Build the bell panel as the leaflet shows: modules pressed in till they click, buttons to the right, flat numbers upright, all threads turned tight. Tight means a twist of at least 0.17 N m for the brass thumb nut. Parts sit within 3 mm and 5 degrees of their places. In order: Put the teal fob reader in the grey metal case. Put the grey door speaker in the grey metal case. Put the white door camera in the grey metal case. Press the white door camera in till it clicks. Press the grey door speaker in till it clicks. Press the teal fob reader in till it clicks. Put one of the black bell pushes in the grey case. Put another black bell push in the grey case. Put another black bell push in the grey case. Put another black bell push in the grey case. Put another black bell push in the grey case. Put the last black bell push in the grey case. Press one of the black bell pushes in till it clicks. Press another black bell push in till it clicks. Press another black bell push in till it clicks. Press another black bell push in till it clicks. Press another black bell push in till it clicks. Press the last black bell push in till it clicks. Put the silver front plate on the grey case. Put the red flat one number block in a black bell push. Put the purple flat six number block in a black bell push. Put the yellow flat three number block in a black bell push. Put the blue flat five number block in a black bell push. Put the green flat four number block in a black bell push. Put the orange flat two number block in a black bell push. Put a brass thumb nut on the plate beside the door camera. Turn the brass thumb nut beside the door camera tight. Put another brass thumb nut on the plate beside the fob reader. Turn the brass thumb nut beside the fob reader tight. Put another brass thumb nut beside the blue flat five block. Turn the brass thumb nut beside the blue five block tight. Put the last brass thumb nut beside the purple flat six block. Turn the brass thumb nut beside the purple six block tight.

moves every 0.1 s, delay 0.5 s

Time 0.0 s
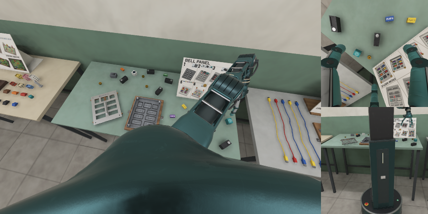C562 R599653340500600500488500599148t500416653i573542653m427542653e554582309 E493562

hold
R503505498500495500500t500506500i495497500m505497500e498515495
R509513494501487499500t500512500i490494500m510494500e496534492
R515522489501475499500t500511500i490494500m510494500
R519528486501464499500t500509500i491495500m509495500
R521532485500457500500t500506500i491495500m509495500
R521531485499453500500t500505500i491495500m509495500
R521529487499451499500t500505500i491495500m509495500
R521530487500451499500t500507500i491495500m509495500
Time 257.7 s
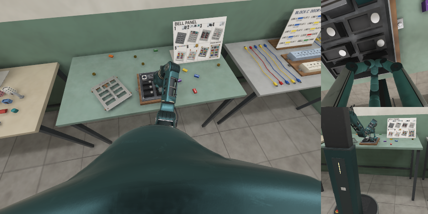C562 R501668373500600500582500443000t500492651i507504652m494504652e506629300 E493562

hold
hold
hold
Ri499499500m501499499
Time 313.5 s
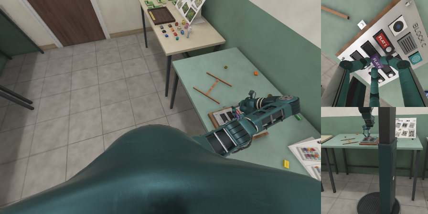C562 R613660319500600500563500422024t500481652i520512653m484509653e565607278 E493562

R501501501 B476499514
B484499509
B492499504
hold
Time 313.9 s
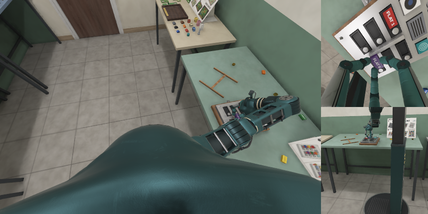C562 R613660319500600500563500422024t500481652i520512653m484509653e565608278 E493562

hold
hold
hold
R500499499
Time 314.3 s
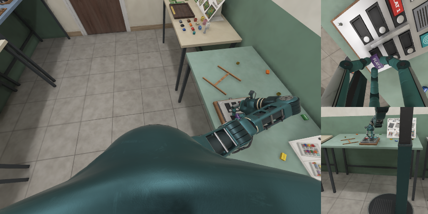C562 R614660319500600500563500422024t500481652i520512653m484509653e565607278 E493562

hold
hold
hold
R500504501 B500500500
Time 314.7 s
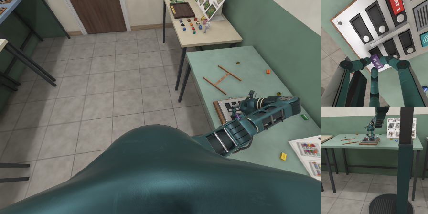C562 R614661318500600500563500422024t500481652i520512653m484509653e565607277 E493562

R501508501500501500500
R501507501
hold
hold
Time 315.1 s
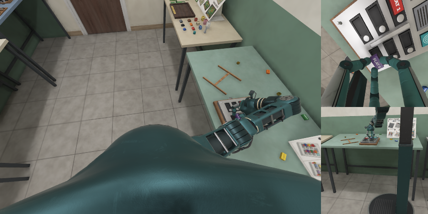C562 R614660319500600500563500422024t500481652i520512653m484509653e565607277 E493562

hold
hold
hold
hold
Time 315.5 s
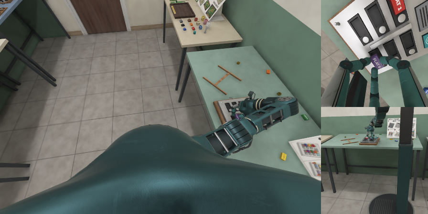C562 R614663319500600500562500422024t500481652i520512653m484509653e565607278 E493562

R500505500501500502500
R501509500501500503500
R501510500
R500509500
R499507500
R499505500
R500503500
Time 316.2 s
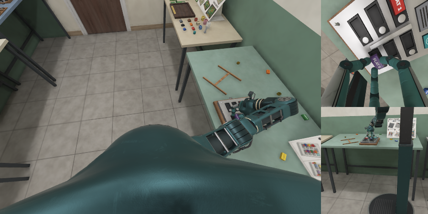C562 R614663319499600500562501422024t500481652i520512653m484509653e566606278 E493562

Rt500501500i498499499m501500499
Rt500502500i497498499m501499499
Rt500503500i496498499m502499499
Rt500503500i493496498m503498499
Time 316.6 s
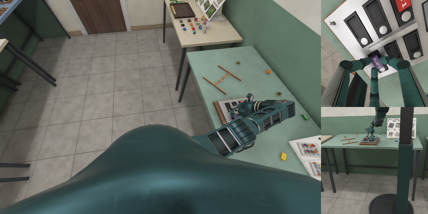C562 R614667319497600501562503422024t500481652i520512653m484509653e567604278 E493562

Rt500503500i490494497m503498500
R500501500i487493496
hold
Rt500495500i510506500m498501500
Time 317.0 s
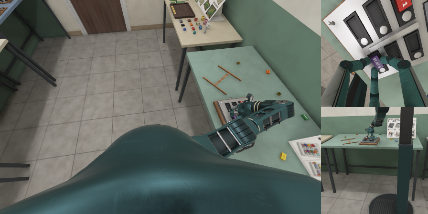C562 R614668319498600501562502422025t500482653i522512653m484509652e567604278 E493562

Rt500492499i510506499m497502499
Rt500489499i508505498m495503499
Ri507504499m495503499
Rt500501500i502501500m495503500
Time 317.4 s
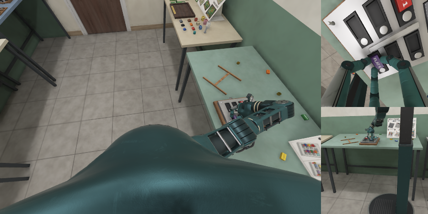C562 R614668319497600501562503422024t500482653i521512654m484509653e567604278 E493562

Rt500506501i500500501m497502502
Ri497498502m500500503
Rm507496502
Ri499499500m509495501
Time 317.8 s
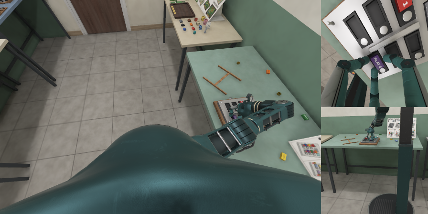C562 R614668319497600501562502422036t500475653i529517653m483510651e567604278 E493562

Rt500501500m510494500
Rm510494498
Rm506497496
Rm500500497
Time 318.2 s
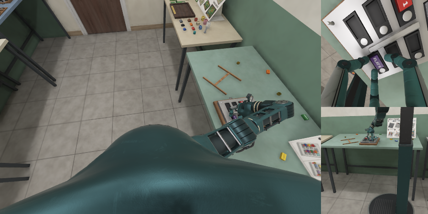C562 R614668319497600501562502422038t500477653i531518654m480512652e567604278 E493562

Rm492504499
R501499501m491505499
R500496500m491505499
R499490500m495503500
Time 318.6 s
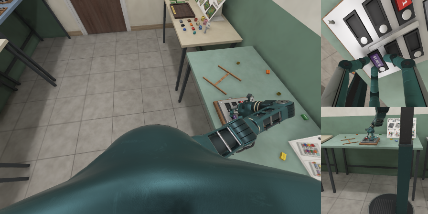C562 R614667319497600501562502422031t500479653i529517654m486508654e567604278 E493562

R497485503500498500500t500501499m501499501
R490484515500495499500i501500499m504498501
R482487526500493498500m505497501
R480494527499494498500
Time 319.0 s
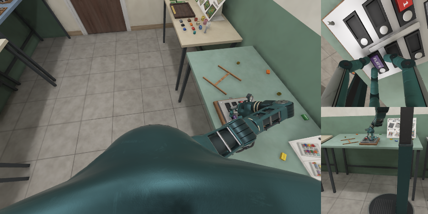C562 R614668319497600501562502422034t500479653i529517654m482510652e567604278 E493562

R485499521499496499500
R492500512
R498499504500499500500t500501500
hold
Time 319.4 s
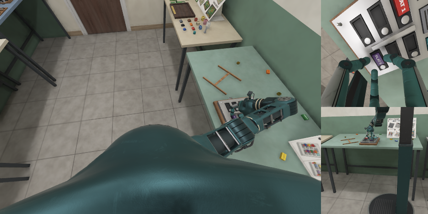C562 R613663322498600501565502424036t500480653i529517653m479512652e565605279 E493562

hold
hold
B494500496
B483500490
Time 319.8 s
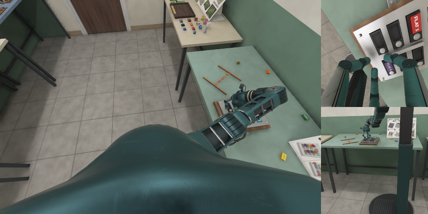C562 R606661330500600500570500428033t500480652i530517653m483510653e562606284 E493562

B471500483
B460501475
B450502468
B441502464
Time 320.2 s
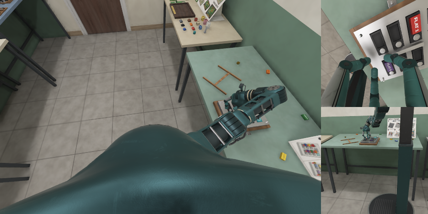C562 R606661330500600500570500428033t500481652i530517653m483510653e562606284 E493562

R500499498 B436502464
B432502462
B431503460
B433503461
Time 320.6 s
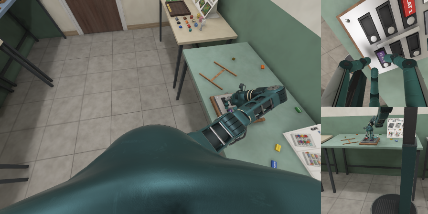C562 R606661330500600499570500428033t500481652i530517653m483510653e562606283 E493562

B437502464
B442502469
B450502472
B460501477
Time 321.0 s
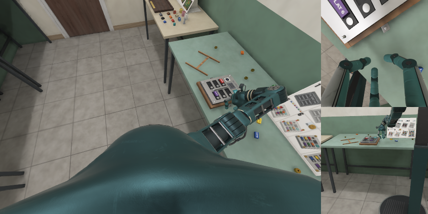C562 R606661330500600500570500428033t500481652i530517653m483510653e562606284 E493562

B472501485
R499501503 B484501492
B497500496
B509500496
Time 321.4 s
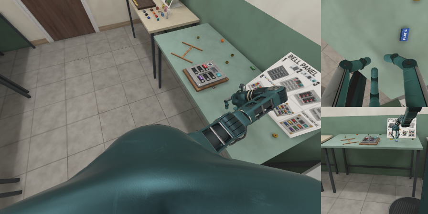C562 R606661330500600500570500428033t500481652i530517653m483510653e562606285 E493562

B521500490
B533500483
R500501502 B544500476
R500501502 B553499471
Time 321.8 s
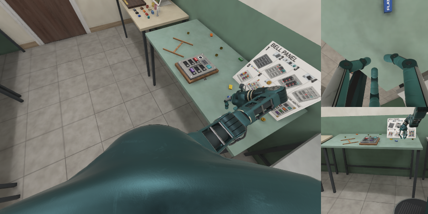C562 R606661331500600500570501428033t500481652i530517653m483510653e562606285 E493562

R500501502 B560498466
B565498464
B568498464
B569498463
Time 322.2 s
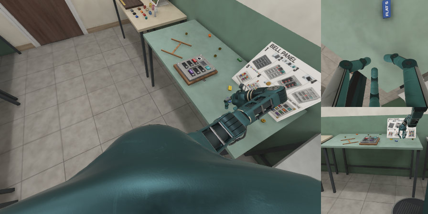C562 R606661331500600500570500428033t500481652i530517653m483510653e562606285 E493562

B569498463
B565498465
B560498468
B553499472
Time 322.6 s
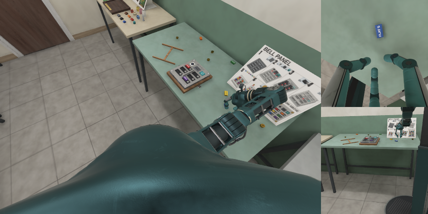C562 R606661330500600500570500428033t500481652i530517653m483510653e562606284 E493562

B544499478
B533499482
R500499498 B521499488
B509500496
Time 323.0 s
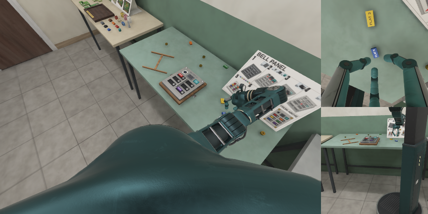C562 R606661330500600500570500428033t500481652i530517653m483510653e562606284 E493562

hold
hold
R497499505500502500500 B500500500
R494501515500505500500
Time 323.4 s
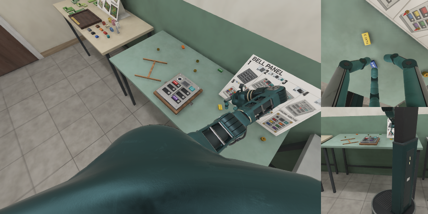C562 R606661330500600499570500428033t500481652i530517653m483510653e562606283 E493562

R489502528500511500500
R485503534500517500500
R486509530500518500500
R490516521500516499500
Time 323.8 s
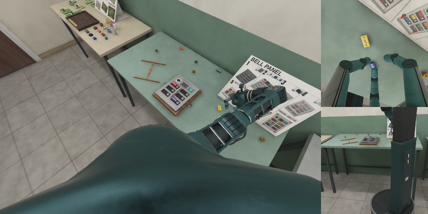C562 R606661330500600500570500428033t500481652i530517653m483510653e562606285 E493562

R495518511501510499500
R499516504
R500509501
R500503500
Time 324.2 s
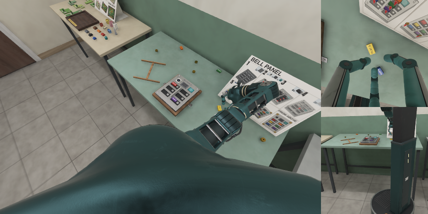C562 R602662339499600500558500419033t500481652i530517653m483510653e559607288 E493562

R500500500500500500500
hold
hold
Rt500503500i502501500m503498500
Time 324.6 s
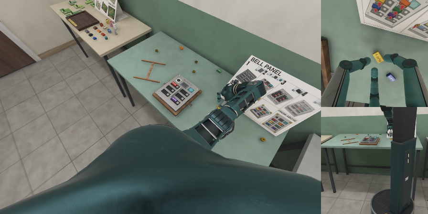C562 R600668345500600500545500411033t500481652i530517653m483510653e555610290 E493562

hold
Rt500503500
hold
hold
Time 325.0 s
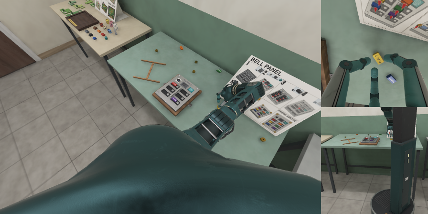C562 R600669346500600500545500411033t500481652i530517653m483510653e555610290 E493562

hold
hold
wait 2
R497506496500499500500
R495512493
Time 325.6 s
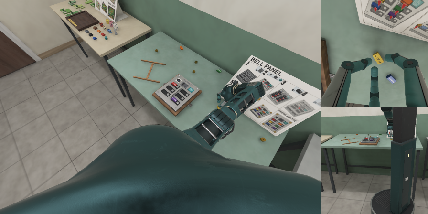C562 R600669345500600500545500411029t500484652i532518653m486508653e555610290 E493562

R495518492
R498518496
R500516498
R502510500
R502505500
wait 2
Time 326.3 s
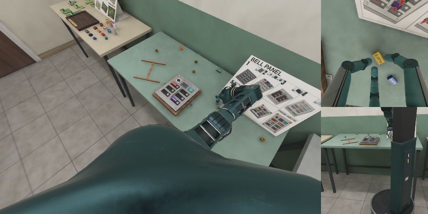C562 R599673343500600500546500411029t500484652i532518653m486508653e554613288 E493562

hold
hold
Ri488493500
hold
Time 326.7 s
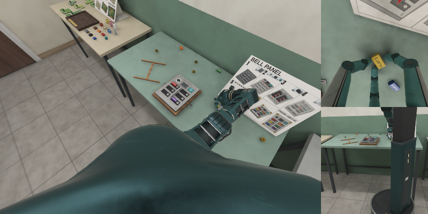C562 R599678343500600500546500411029t500484652i532518653m486508653e554613288 E493562

hold
hold
Ri493496498m501499500
R500500500i491495497
Ri489494495m502499499
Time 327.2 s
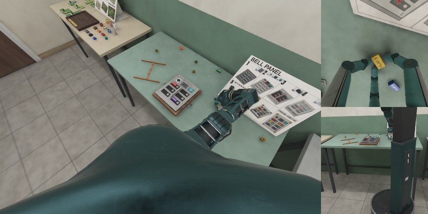C562 R599678343500600500546500411028t500484652i530517653m486508653e554613288 E493562

Ri488493494m503498499
Ri487492493m503498498
Ri486492493m504498498
hold
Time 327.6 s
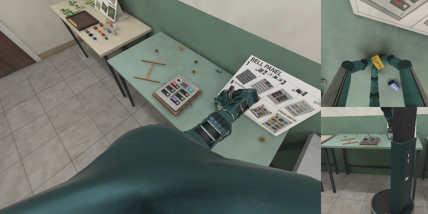C562 R599678343500600500546500411023t500484653i523513654m486508653e554613288 E493562

hold
R500488500
R500475500500498501500
R496462502499492501500
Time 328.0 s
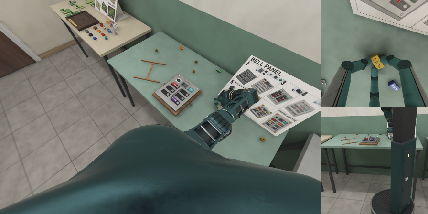C562 R599678343500600500546500411022t500483653i521512652m486508653e554613288 E493562

R490457505499483501500
R477465513499470501500
R465479521499459501500
R458493527499454501500
